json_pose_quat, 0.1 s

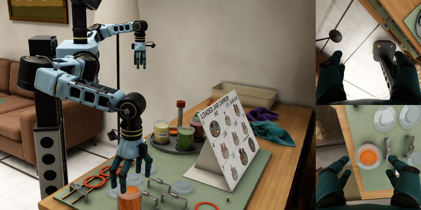R 211 -622 147, 0 0 -100, 75 66 0, 85, tips 18 -51 131, 19 51 131, -19 51 131, -19 -51 131. L 363 323 310, 0 0 -100, 0 -100 0, 112, tips 19 66 131, 19 -66 131, -19 -66 131, -19 66 131. Base. Camera 131 -1351 611, 19 93 -31, 98 -19 3
{"right": {"position": [0.211, -0.622, 0.147], "rotation": [0.003, -0.414, -0.910, -0.001], "gripper": 0.085, "thumb": [0.018, -0.051, 0.131], "index": [0.019, 0.051, 0.131], "middle": [-0.019, 0.051, 0.131], "ring": [-0.019, -0.051, 0.131]}, "left": {"position": [0.363, 0.323, 0.310], "rotation": [0.000, 1.000, 0.000, -0.001], "gripper": 0.112, "thumb": [0.019, 0.066, 0.131], "index": [0.019, -0.066, 0.131], "middle": [-0.019, -0.066, 0.131], "ring": [-0.019, 0.066, 0.131]}, "base": [0.000, 0.000, 0.000]}

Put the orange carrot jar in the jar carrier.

{"right": {"position": [0.207, -0.616, 0.132], "rotation": [-0.001, -0.418, -0.908, -0.001], "gripper": 0.086, "middle": [-0.019, 0.052, 0.131]}}
